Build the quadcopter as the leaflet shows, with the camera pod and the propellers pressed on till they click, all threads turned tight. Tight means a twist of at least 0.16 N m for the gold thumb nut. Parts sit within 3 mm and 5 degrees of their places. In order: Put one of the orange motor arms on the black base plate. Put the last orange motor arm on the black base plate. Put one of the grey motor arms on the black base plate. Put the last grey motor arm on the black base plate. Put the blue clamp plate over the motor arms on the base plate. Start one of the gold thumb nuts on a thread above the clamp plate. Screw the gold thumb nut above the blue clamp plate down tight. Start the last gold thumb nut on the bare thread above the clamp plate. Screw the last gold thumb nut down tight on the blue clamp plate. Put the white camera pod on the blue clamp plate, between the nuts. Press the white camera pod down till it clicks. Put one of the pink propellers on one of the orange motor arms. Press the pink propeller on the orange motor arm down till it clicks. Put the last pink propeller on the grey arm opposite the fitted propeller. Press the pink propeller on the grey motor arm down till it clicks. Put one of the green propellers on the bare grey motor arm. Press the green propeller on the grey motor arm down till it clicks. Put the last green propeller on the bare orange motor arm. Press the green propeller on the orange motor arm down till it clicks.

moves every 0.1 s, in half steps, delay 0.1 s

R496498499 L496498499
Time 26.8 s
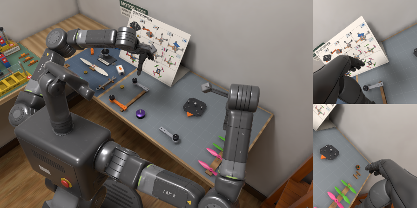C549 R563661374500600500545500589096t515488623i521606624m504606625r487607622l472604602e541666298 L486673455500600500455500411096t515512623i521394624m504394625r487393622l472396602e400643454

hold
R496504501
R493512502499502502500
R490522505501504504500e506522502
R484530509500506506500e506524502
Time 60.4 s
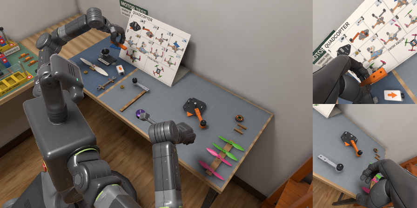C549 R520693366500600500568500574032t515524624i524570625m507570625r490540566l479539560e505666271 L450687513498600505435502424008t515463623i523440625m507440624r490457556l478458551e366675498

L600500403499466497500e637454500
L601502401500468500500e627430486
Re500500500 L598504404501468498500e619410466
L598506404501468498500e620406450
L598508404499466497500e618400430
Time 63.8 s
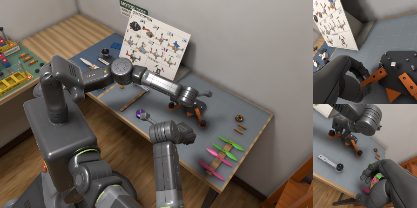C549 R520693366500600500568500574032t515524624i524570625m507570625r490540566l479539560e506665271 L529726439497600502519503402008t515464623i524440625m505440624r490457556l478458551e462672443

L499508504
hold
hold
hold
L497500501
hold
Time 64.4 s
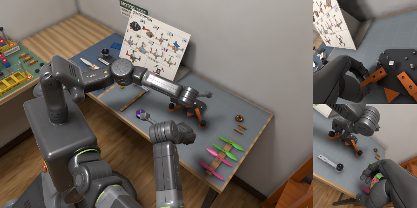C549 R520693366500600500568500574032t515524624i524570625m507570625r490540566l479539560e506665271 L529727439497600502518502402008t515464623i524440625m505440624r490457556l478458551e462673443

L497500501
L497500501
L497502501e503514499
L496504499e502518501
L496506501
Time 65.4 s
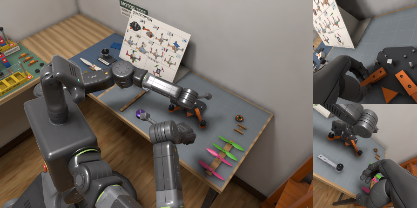C549 R520693366500600500568500574032t515524624i524570625m507570625r490540566l479539560e506665271 L529730439497600502519503402008t515464623i524440625m505441624r490457556l478458551e462676443

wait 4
Lt501482493i498509497m501509496
Lt500494498i499503499m500503499
Lt500501500i500499500m499500500
Lt500501500m499499500
L496498499t500501500i501498500m500498500
L496498499t500502500i500498500m500497500
Lt500507500i500494500m500494500r500501501l500501501
Lt500509500i500492500m501492500r500501502
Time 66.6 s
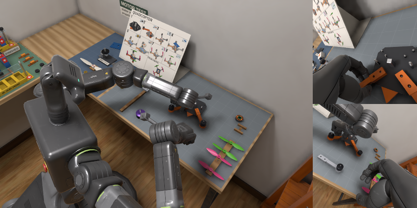C549 R520693366500600500568500574032t515524624i524570625m507570625r490540566l479539560e506665271 L529730439497600502518502402014t515467624i524438625m504438624r490457556l478458551e462676443

Lt500508501m501494501r500502506l501502505
Lm501497501r500501504l501501503
L497494501m501499501r500501507l501501506
L497476501
L497454501499500497500r500501503l500501504
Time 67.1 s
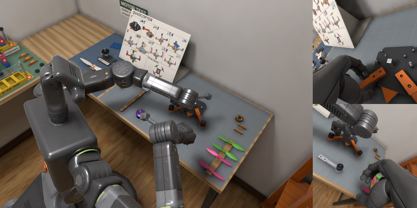C549 R520693366500600500568500574032t515524624i524570625m507570625r490540566l479539560e506665271 L529729439497600502518502402032t515477625i524430625m506430625r490459563l479461557e462676443

L496434501r500500502
L496424501497500497500
L496432501497500497500
L497448501
L497472501499500497500
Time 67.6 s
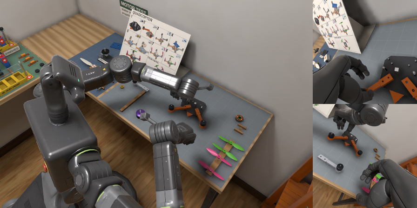C549 R520693366500600500568500574032t515524624i524570625m507570625r490540566l479539560e506665271 L529714439499600500519500402032t515477625i524430625m506430626r490459566l478461560e461668444

hold
hold
hold
hold
R492510523499500497500
R488524549495502496500
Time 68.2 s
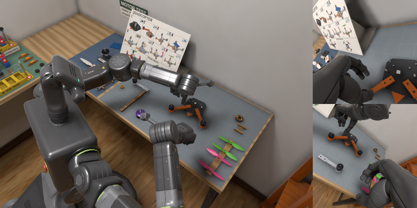C549 R520693366500600500568500574032t515524624i524570625m507570625r490540566l479539560e506665271 L529712439500600500519500402032t515477625i524430625m506430626r490459566l478461560e461667444

R483542576494502494500
R481550593494504492500
R479556600494504492500e545436617
R478558602494504492500
R479564592494504492500
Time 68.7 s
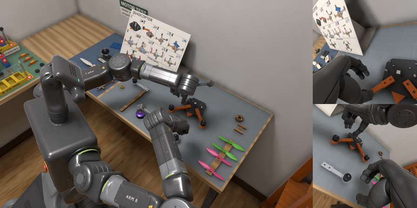C549 R517705386505600494570500572032t515524624i524570625m507570625r490540566l479539560e517649298 L530712440500600500519500402032t515477625i524430625m506430626r490459566l478461560e461667444

R482566578496504494500
R490562549497502497500
R494550523e513510544
R496528505e505508516
hold
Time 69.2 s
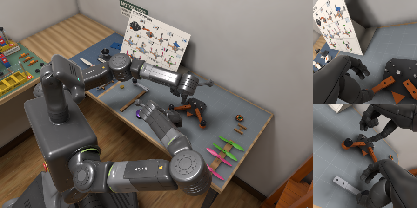C549 R514720400508599491571501570032t515524624i524570625m507570625r490540566l479539560e522649316 L530712440500600500519500402032t515477625i524430625m506430626r490459566l478461560e461667444

hold
hold
hold
R497510501499500497500
R497524503499502496500
R495538503499502496500
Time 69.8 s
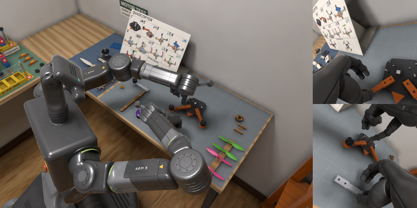C549 R514721400509599491571500570032t515524624i524570625m507570625r490540566l479539560e522650317 L529712439500600500519500402032t515477625i524430625m506430626r490459566l478461560e461667444

R495542503
R496538501499500497500
R496528501
R498514499
hold
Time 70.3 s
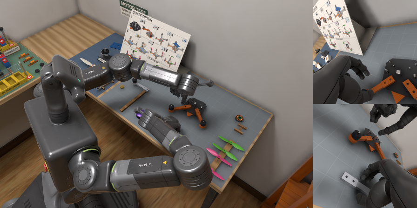C549 R514731401512599490572498570031t515524624i524570625m507570625r490540566l479539560e525655322 L530712439500600500519500402032t515477625i524430625m506430626r490459566l478461560e461667444

Ri500501500
Rt500502500i500498500m500498500
Rt500508500i500492500m500492500
Rt500511500i500489500m500489500
R496502499t501512497i499493498m499495498r500500499l500500499
